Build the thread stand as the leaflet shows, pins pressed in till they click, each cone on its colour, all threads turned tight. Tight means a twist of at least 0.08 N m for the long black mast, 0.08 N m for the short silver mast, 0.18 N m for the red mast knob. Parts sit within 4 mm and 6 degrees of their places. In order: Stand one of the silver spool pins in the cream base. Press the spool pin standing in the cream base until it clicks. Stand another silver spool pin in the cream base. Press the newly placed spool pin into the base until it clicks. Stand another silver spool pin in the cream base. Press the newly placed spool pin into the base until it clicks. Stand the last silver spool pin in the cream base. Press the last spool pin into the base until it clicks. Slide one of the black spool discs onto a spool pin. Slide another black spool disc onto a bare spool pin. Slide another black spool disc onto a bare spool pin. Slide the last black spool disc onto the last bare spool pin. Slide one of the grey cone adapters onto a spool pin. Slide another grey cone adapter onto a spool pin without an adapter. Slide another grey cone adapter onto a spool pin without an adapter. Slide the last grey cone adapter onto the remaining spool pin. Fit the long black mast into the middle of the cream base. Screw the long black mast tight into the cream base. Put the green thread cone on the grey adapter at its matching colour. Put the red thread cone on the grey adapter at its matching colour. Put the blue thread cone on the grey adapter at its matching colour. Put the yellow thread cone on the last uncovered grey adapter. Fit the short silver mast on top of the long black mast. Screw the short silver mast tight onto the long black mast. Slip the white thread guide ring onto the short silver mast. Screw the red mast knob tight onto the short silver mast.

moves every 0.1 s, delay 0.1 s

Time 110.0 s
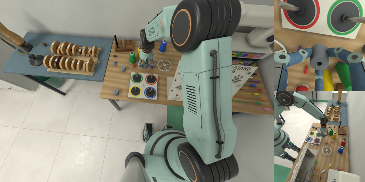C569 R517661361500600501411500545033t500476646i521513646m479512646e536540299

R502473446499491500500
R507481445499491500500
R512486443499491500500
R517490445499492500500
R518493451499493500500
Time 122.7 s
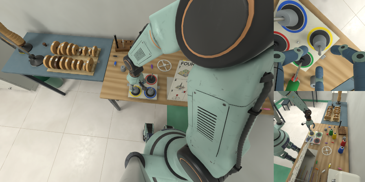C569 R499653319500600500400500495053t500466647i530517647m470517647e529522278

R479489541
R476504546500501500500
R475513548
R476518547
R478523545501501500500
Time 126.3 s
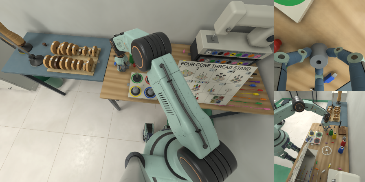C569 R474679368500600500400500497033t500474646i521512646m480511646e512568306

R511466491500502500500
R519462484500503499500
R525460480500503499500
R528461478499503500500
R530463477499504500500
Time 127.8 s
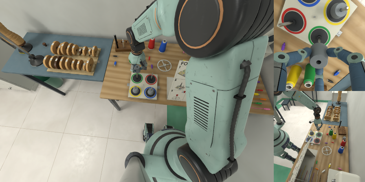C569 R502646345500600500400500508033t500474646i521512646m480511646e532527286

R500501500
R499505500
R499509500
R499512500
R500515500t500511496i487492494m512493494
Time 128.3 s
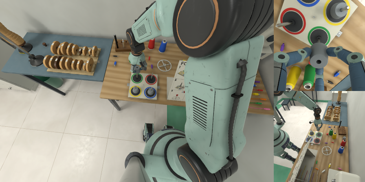C569 R502648345500600500400500508033t500474646i522512646m481512646e531528287

R500520500
R500525500
R500529500
R500531500
R500528499
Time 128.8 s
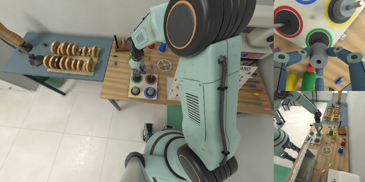C569 R502660345500600500400500508033t500474646i522512646m480511646e529534292

R499523499
R499516499
R500510500
R500505500
hold
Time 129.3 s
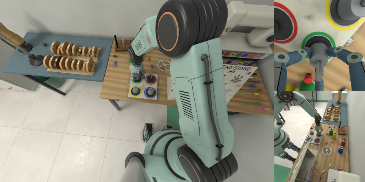C569 R502671345500600500400500508033t500474646i522512646m480511646e526540297

hold
Rt500506498i493496497m506496497
Rt500499500i499500500m501500500
Rt500498500i502501500m498501500
Rt500496500i504502500m497502500
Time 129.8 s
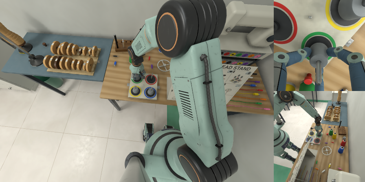C569 R502671345500600500400500508035t500473647i522512646m479512646e526541297

Rm497502500
hold
Ri502501500m497502500
Rm497502500
Ri501501500
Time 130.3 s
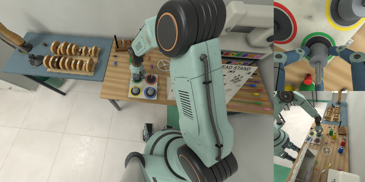C569 R502672344500600500400500508044t500469647i526514646m475514646e526541297

hold
hold
R500487500
R500473500t500498500i502502500m498501500
R500458500
R502452502501499500500t500498500i502501500m498501500
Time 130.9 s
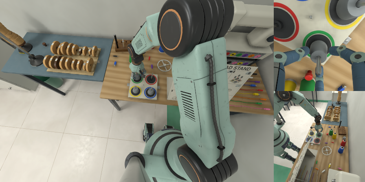C569 R502666345500600500400500508046t500469647i527515647m473516646e528537294

R513458513501496500500
R525470526501492500500
R533485535501490500500
R536497539501489499500
R538504541502488499500
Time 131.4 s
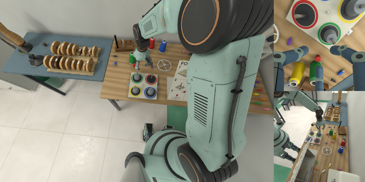C569 R511647354500600502400500498050t500467647i529517647m471517647e535530290

R538506540502488499500
R539506540502489499500
R538506540502489499500
R536505538502489499500
R533505534501490499500
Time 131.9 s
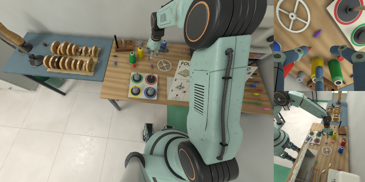C569 R532650375500600504403501476050t500467647i529517647m471517647e543540301

R526504527501493499500
R517503519501496500500
R509501510500498500500
hold
hold
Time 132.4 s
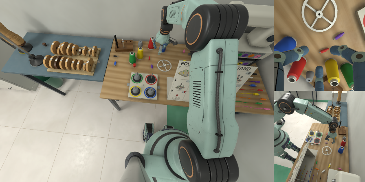C569 R544651388500600505406502465050t500467647i529517647m471517647e549550307

hold
hold
B501503500
B504508500
B507514500
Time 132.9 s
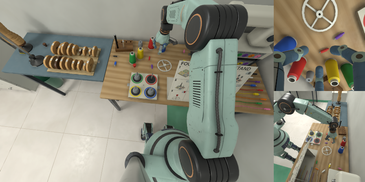C569 R544651388500600505406502465050t500467647i529517647m471517647e548550308

B509519500
B511524501
B513528501
B515531501
B516534500
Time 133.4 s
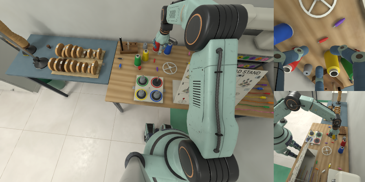C569 R544651388500600505406502465050t500467647i529517647m471517647e550550307

B517536500
B517536501
B517536501
B516535501
B515533500
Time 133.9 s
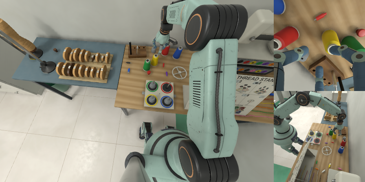C569 R544651388501600505406502465050t500467647i529517647m471517647e550550306

B514530500
B513526501
B511522501
B508518500
B505512500
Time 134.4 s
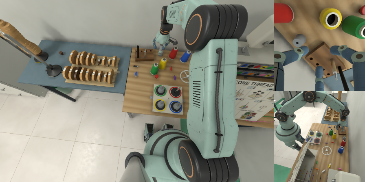C569 R544651388501600505406502465050t500467647i529517647m471517647e550550306

B503506500
hold
hold
hold
hold
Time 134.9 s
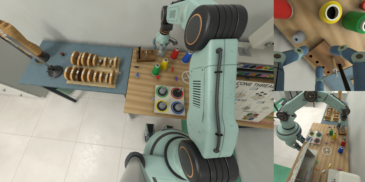C569 R544651388500600505406502465050t500467647i529517647m471517647e548550307

hold
hold
R507502508
R515505517
R523511526
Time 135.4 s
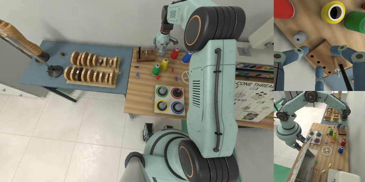C569 R546652390501600505406502465050t500467647i529517647m471517647e549551308

R527518531
R524526528
R517530521
R510527512
R504521505
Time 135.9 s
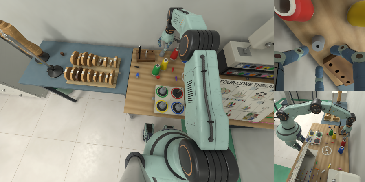C569 R558664403500600504406502465051t500467647i529517647m471517647e555574317

R501511501
R500503500
hold
R500500500
R500502500
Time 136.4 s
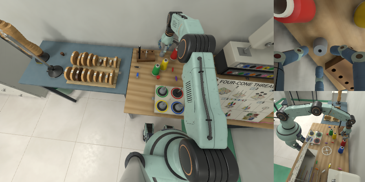C569 R558668404500600505406502465051t500467647i529517647m471517647e555579318

R499512501
R498523501t500501500i499500500m501500500
R499527500t500504499i495497499m505497499
R500522500t500501500i499500500m501500500
R500512500t500504499i494497498m505497498
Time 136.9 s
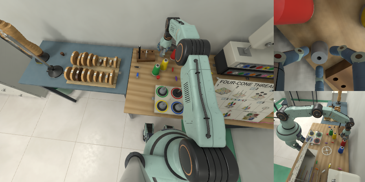C569 R558677404501600504406502465046t500469646i527515646m473515646e555584319

R500505500t500500501i501500500m499500500
hold
R500500500t500504500i498499501m502499501
Rt500505500
Rt500505500
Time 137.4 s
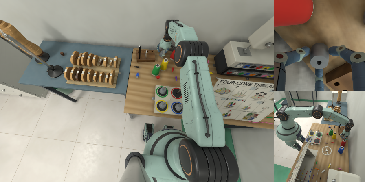C569 R558679404501600505406502465040t500473646i524514646m475514646e555587319

Rt500505500i496498500m504498500
Rt500505500i496497500m504498500
Rt500501500i500499500m504498500
Rt500503499i497497499m503498499
Rt500507497i491494496m508495496
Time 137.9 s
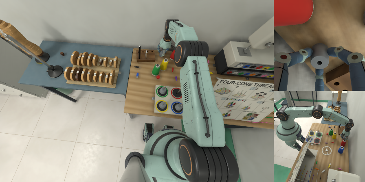C569 R558679404501600505406502465035t500475647i523513647m478513647e555587319

Rt500511496i487493494m511493495
Rt500509496i489494495m508495496
Rt500508497i490495496
hold
Ri491494496m509495496
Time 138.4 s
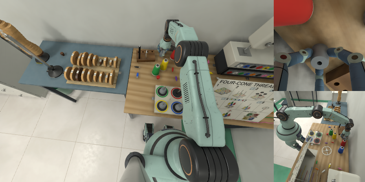C569 R558679404501600505406502465033t500477646i521513646m478512646e555587319

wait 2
R500486500
R500471498
R501457492
R503451484
R506452472
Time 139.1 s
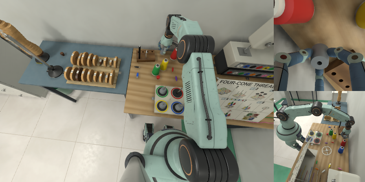C569 R558669402501600505406502465033t500477646i521513646m479512646e555577318

R508460461500502500500t500509496i489492495m511494495
R510470453500508500500t500510496i488491494m512493495
R511479447499515500500t500511496i487491494m513493495
R512487445499521500500
R512492443499524500500
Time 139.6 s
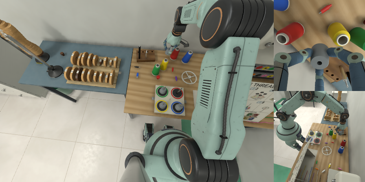C569 R563649378501600506402503480033t500477646i522513646m479512646e557538299

R511497442499526500500
R511499443499526500500
R512500443499526500500
R512500443499526500500
R512500442499527500500
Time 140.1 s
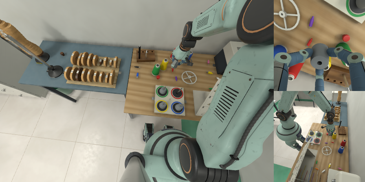C569 R568647350503600505403502522032t500477646i522513646m479513646e559524285

R512499442499527500500
R511500446499525500500
R511500449499523500500
R508500461499517500500
R505500473499511500500
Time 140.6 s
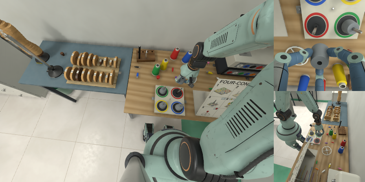C569 R574647320505600503424502565032t500477646i522513646m479513646e560513269

R503500486499505500500
hold
R500500500499500500500
hold
hold
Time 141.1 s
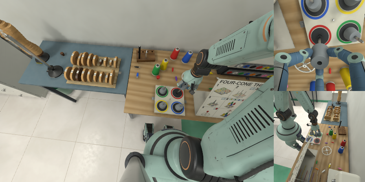C569 R575647312505600502431502572032t500477646i522513646m479513646e560512265

R502503499
R504507498
R503511499
R501515500i486492494m512492494
R500520500
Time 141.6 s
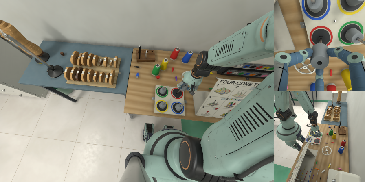C569 R576651312505600502431502572032t500477646i522513646m479512646e561514269

R500525500
R500529500
R500530500
R500527500t500510496i488493495m511493495
R500523500t500508497i490494496m510494496
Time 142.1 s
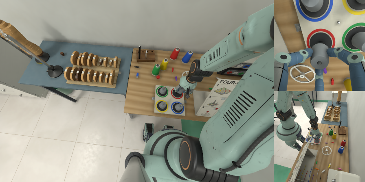C569 R576664312505600501431503572032t500477647i521513646m479512646e564520280

R500516500t500507497i491494496m508495496
R500510500
hold
hold
hold
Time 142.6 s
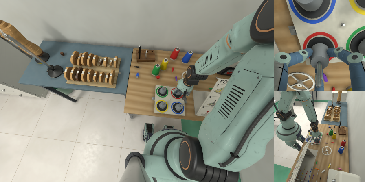C569 R576671312505600501431502572033t500476646i521513646m478512646e565526286

Rt500506498i493496498m507497498
Rt500502499i498499499m502499499
Rt500499500i501500500m499500500
Rt500497500i503501500m497501500
Rt500495500i504502500m496502500
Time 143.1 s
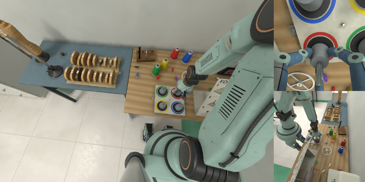C569 R576671312505600502431502572036t500475647i523514647m477513646e565526286

hold
Rt500496500m498501500
Rm499501500
Ri501500500
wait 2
R500487500
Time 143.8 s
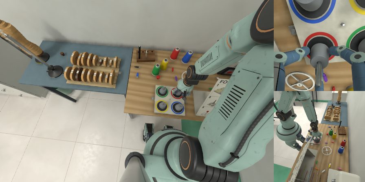C569 R576671312505600502431502572045t500469647i527515647m474515646e565526286

R500471500t500505500i496497500m504498500
R499456500
R497448503500498500500t500505500i495498500
R486453515499490500500t500504500i496498500m504498500
R474464529498481500500t500503499i496498498m503498499
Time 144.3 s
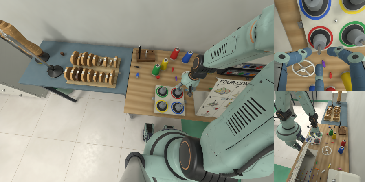C569 R574650315505600502427502568035t500475647i522513647m478513646e560513269

R466478540498477501500t500501500i498499500m502499500
R463489544498477501500t500504499i495497498m504498499
R461494544499476501500t500499501i501501501m499501501
R460495544499476502500t500504499i496498499m504498499
R460496544499476502500t500498501i502501501m499501501
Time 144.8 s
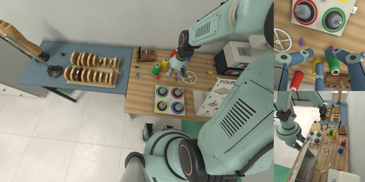C569 R556642335504600501406503534029t500478646i519511646m480511646e554516274

R461496545500476502500
R461495545500476502500m498501501
R461495544500476501500t500499500
R461496544500476501500
R461496544500477502500
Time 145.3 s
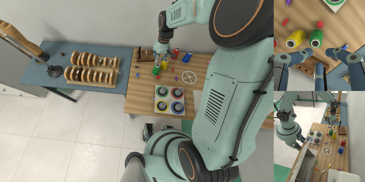C569 R535640359502600500401502489031t500476647i520512646m480512647e547526288

R461495544500477502500
R461495544500476501500
R462496543501477501500
R465497541501479501500
R473498532501485500500
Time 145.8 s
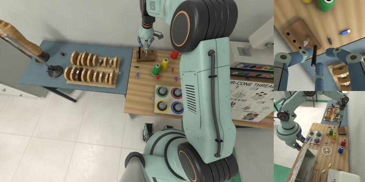C569 R513637385500600499416499445031t500476647i520512646m480512647e534549305

R481498521501490500500
R490498511
R497499504
hold
hold
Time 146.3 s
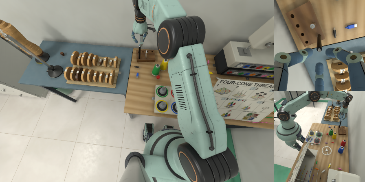C569 R508637391501600499422500438031t500476647i520512646m480512647e531558309

R500511500
R500522501
R500532501
R500536500
R500538500
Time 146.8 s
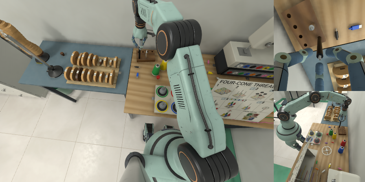C569 R508647391500600499421500438031t500476647i520512646m480512647e531561310

R500537500t500504500i497498500m503498500
R500530500t500504498i496498498m505497498
R500520500t500504500i497498500m503498500
R500510500t500504499i495497498m505497498
R500503500t500500501i500500501m500500501
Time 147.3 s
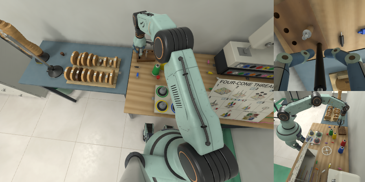C569 R508663391500600499421500438023t500480646i517510646m483510646e530569313

Rt500503499i495497498m505497498
Rt500503501i498499501m502499501
Rm503498501
Rt500503501i499499502
Rt500505500i497498501m503498501
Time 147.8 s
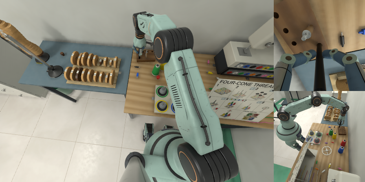C569 R508663391500600500421500438015t500484647i513508646m487508647e530569313

Rt500505500i496498500m505497500
Rt500501499i498499499m502499499
Rt500505496i492496495m508496495
Rt500510494i486492491m513492491
Rt500514493i483490489m517490489
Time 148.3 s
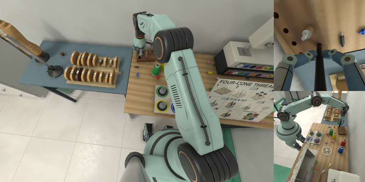C569 R508663391500600499421500438010t500487646i512507646m489506646e530569313

Rt500513494i484491490m516491490
hold
hold
R500490500
R501480500
R502472497
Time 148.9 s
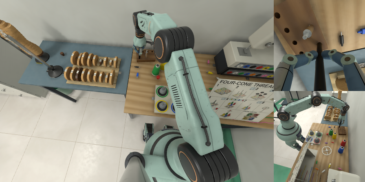C569 R508659391500600500421500438009t500488646i511507646m489506646e530567312

R505468492
R512466479500502500500
R521468465500504500500
R526472457500504500500
R528478453500503500500
